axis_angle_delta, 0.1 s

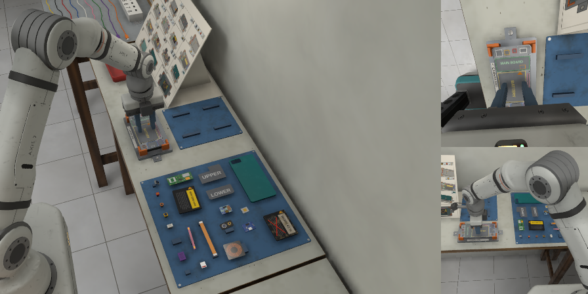R 444 412 37, 0 0 -100, 100 4 0, 30. Camera 291 -598 965, 26 66 -71, 94 -35 2

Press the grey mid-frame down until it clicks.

position: -0.4 -0.8 -0.2; rotation: -0.75 0.65 -0.10 0.1
